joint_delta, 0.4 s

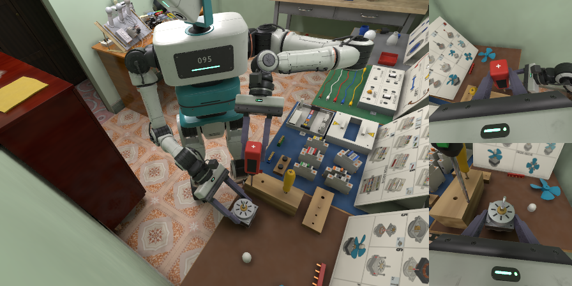R joints 19 0 -23 99 -152 69 -23, 552 41 42, 51 60 -62, 76 -65 0, 74. L joints 95 46 -81 131 -124 76 67, 500 84 266, 71 -28 -65, -37 -93 0, 42. Torso joints 368. Base. Camera 863 -25 759, -66 1 -75, 13 99 -10

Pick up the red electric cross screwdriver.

R500500500500500500500490 L472516509434578353295490 B500500500
